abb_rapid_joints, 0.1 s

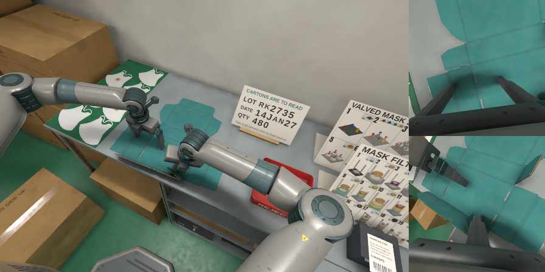R joints 94 32 -98 114 90 -63 60, 548 -26 48, 5 34 -94, 39 -87 -29, 0. L joints 91 34 -96 100 86 -82 64, 628 155 15, 6 0 -100, -5 -100 0, 128. Torso joints 646. Base. Camera 245 -236 750, 57 19 -80, 41 -91 7
T_ROB_R: MoveAbsJ [94.1,32.0,-98.4,114.1,90.2,-62.9,59.7], vmax, fine, tool0;
T_ROB_R: g_MoveTo 0.0;
T_ROB_L: MoveAbsJ [90.6,33.6,-96.4,99.8,86.4,-82.4,63.9], vmax, fine, tool0;
T_ROB_L: g_MoveTo 128.0;
Set_torso [646.2];
Set_base [0.0,0.0,0.0];

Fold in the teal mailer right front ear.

T_ROB_R: MoveAbsJ [97.3,34.2,-96.8,113.7,95.1,-65.6,68.3], vmax, fine, tool0;
T_ROB_R: g_MoveTo 0.2;
T_ROB_L: MoveAbsJ [89.6,33.5,-96.9,99.8,85.6,-81.6,63.1], vmax, fine, tool0;
Set_torso [651.0];
